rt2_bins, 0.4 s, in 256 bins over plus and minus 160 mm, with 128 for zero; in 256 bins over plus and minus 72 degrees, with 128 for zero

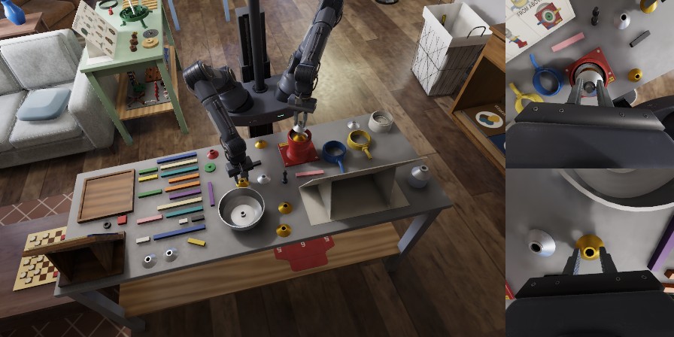R 538 -216 29, 0 0 -100, 17 -99 0, 36. L 443 78 208, 17 -12 -98, -58 -81 -1, 26. Base. Camera 1372 -247 1151, -62 6 -78, 21 98 -8

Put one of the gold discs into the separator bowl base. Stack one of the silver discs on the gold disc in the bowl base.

0 128 128 127 128 128 128 172 128 128 91 128 128 128 255 128 128 128
